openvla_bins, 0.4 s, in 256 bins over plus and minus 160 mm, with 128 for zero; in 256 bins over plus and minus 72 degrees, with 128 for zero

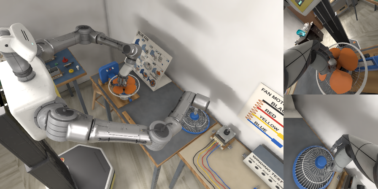R 356 92 1258, -1 63 78, 54 -65 54, 36, tips 13 15 134, 17 86 135, 7 47 80, -11 43 71. L -120 -85 1336, 0 64 77, 57 -63 53, 23, tips 15 -31 134, 25 -70 135, 6 -70 135, -11 -66 131. Base. Camera 1959, 1 -63 -77

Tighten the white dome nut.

128 128 128 128 128 128 88 128 128 128 128 128 128 128 128 128 128 128 128 128 128 128 128 127 127 58 128 139 130 129 121 129 128 124 129 128 127 128 128 128 128
